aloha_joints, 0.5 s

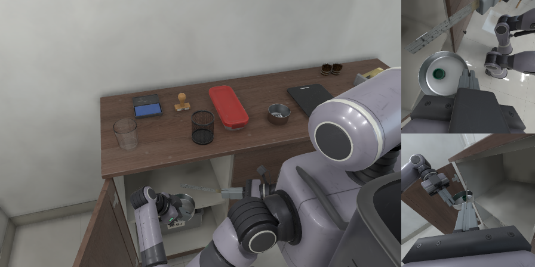R joints 42 8 -92 96 -25 -25 -98, 341 202 698, 38 90 -21, 88 -42 -20, 0. L joints -15 42 19 109 82 -96 -73, 314 350 657, 8 -60 -80, -98 -19 5, 4. Torso joints 213. Camera -243 441 1556, 71 -18 -68, -25 -97 0
[-0.254, 0.730, 0.336, 1.895, 1.435, -1.673, -1.280, 0.04, 0.739, 0.139, -1.610, 1.676, -0.434, -0.436, -1.709, 0.00, 0.213]

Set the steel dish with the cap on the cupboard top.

[-0.255, 0.726, 0.332, 1.888, 1.429, -1.667, -1.289, 0.00, 0.727, 0.138, -1.605, 1.665, -0.445, -0.425, -1.708, 0.00, 0.264]
